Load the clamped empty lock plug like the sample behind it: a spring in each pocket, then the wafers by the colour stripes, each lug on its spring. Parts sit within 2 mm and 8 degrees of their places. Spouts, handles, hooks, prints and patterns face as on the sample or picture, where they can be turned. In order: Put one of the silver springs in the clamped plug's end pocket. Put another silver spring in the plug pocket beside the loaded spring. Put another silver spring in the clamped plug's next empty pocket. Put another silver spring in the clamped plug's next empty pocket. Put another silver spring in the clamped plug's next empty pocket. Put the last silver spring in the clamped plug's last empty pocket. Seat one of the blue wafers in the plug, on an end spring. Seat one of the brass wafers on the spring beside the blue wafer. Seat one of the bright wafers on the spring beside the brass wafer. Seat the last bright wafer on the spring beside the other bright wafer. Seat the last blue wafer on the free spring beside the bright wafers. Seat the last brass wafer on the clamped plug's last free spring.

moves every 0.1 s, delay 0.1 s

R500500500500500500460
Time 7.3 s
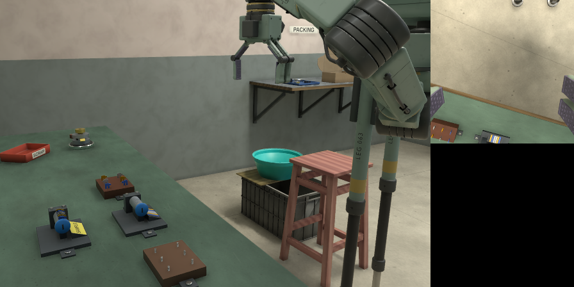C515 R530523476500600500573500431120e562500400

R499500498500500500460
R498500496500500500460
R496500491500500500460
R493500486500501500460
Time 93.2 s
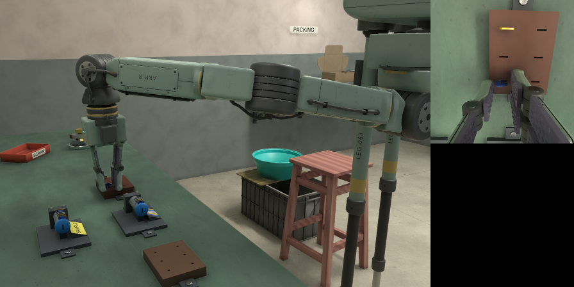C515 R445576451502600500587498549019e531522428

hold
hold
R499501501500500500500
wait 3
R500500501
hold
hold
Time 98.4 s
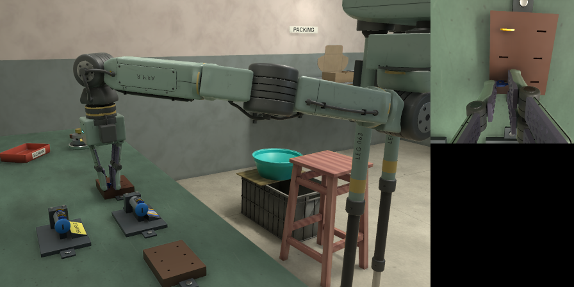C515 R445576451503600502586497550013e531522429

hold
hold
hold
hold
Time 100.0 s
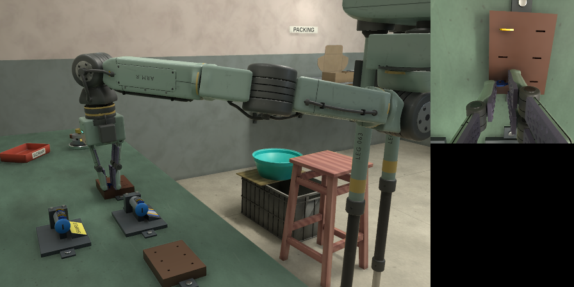C515 R445576451504600502586496550013e530523430

hold
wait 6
R509500509503502495500
hold
hold
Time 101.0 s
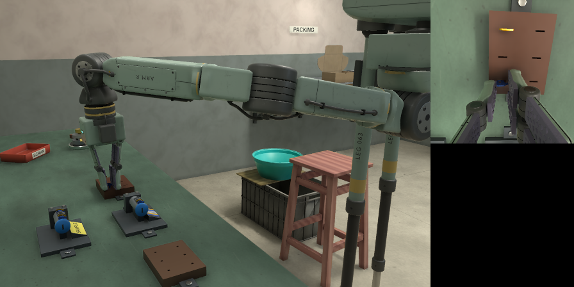C515 R445576451504600503586495550013e530523430

hold
hold
hold
hold
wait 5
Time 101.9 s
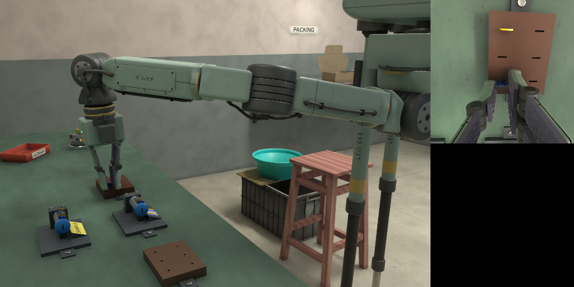C515 R445576452505600503586494550013e530523430

R509500509502502495500
hold
hold
hold
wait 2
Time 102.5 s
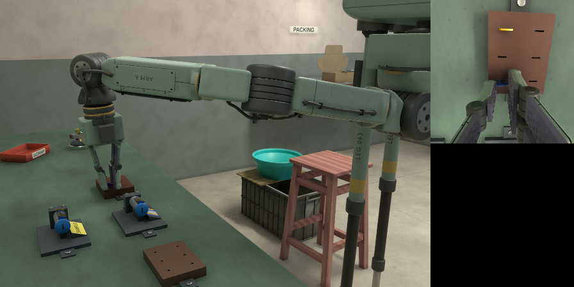C515 R445576452506600503586494550013e530523431

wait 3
R509500509503501495500
hold
hold
R505500504501502497500
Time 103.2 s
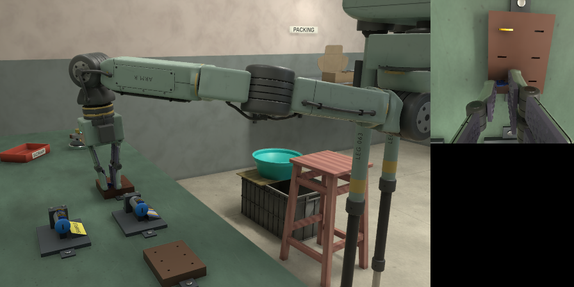C515 R445576452506600504586493551013e530523432

R501500501501502498500
R500500500
R500500501501501498500
R500500501501501498500
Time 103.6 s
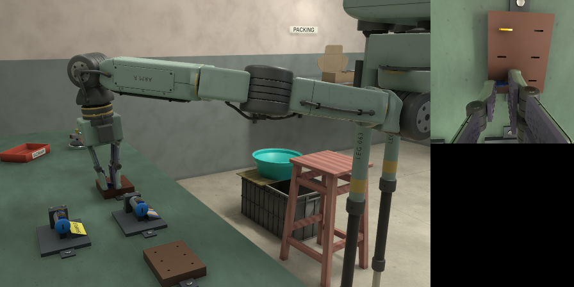C515 R445576451508600504586491549013e529524434

R500500501501501498500
hold
R500500500501500498500
hold
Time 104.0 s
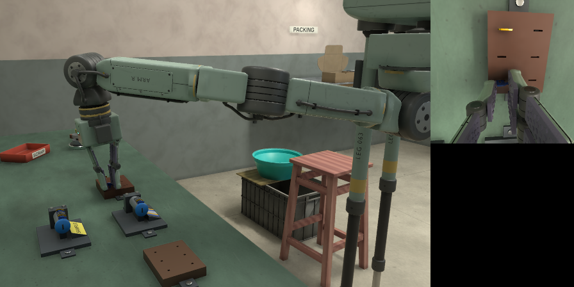C515 R445576451510599505586489549013e528524436

R500500500501501498500
hold
R500500500501500499500
R500500500502500498500
